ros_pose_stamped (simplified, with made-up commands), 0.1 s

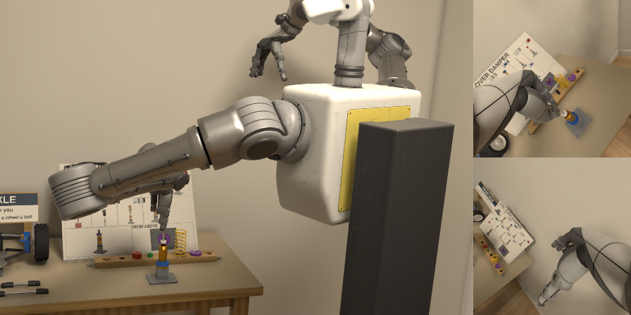R 525 -203 583, 0 0 -100, 100 0 0, 104, tips 9 -10 133, 25 112 135, 7 113 135, -11 113 131. L 554 129 166, 0 0 -100, -74 68 0, 0, tips 17 -40 134, 18 -58 136, 7 -47 74, -11 -45 66. Base. Camera -839 1092 734, 74 -64 -21, -65 -76 6
right_pose: {position: {x: 0.5251, y: -0.2032, z: 0.5835}, orientation: {x: -0.707, y: -0.707, z: 0.001, w: 0.001}}
right_gripper: {position: 0.1037}
right_thumb: {thumb_x: 0.0088, thumb_y: -0.0100, thumb_z: 0.1331}
right_index: {index_x: 0.0249, index_y: 0.1123, index_z: 0.1349}
right_middle: {middle_x: 0.0065, middle_y: 0.1127, middle_z: 0.1353}
right_ring: {ring_x: -0.0114, ring_y: 0.1131, ring_z: 0.1313}
left_pose: {position: {x: 0.5536, y: 0.1290, z: 0.1664}, orientation: {x: 0.402, y: -0.916, z: 0.001, w: 0.002}}
left_gripper: {position: 0.0000}
left_thumb: {thumb_x: 0.0168, thumb_y: -0.0401, thumb_z: 0.1343}
left_index: {index_x: 0.0181, index_y: -0.0581, index_z: 0.1357}
left_middle: {middle_x: 0.0068, middle_y: -0.0470, middle_z: 0.0742}
left_ring: {ring_x: -0.0108, ring_y: -0.0446, ring_z: 0.0658}
base: {forward: 0.0000, left: 0.0000, turn_left: 0.000}

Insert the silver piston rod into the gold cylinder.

right_pose: {position: {x: 0.5252, y: -0.2033, z: 0.5834}, orientation: {x: -0.707, y: -0.707, z: 0.001, w: 0.001}}
right_thumb: {thumb_x: 0.0088, thumb_y: -0.0099, thumb_z: 0.1331}
left_pose: {position: {x: 0.5538, y: 0.1286, z: 0.1650}, orientation: {x: 0.404, y: -0.915, z: 0.002, w: 0.004}}
left_thumb: {thumb_x: 0.0177, thumb_y: -0.0453, thumb_z: 0.1325}
left_index: {index_x: 0.0189, index_y: -0.0529, index_z: 0.1339}
left_middle: {middle_x: 0.0068, middle_y: -0.0470, middle_z: 0.0741}
left_ring: {ring_x: -0.0108, ring_y: -0.0446, ring_z: 0.0657}
base: {forward: 0.0002, left: 0.0000, turn_left: 0.000}
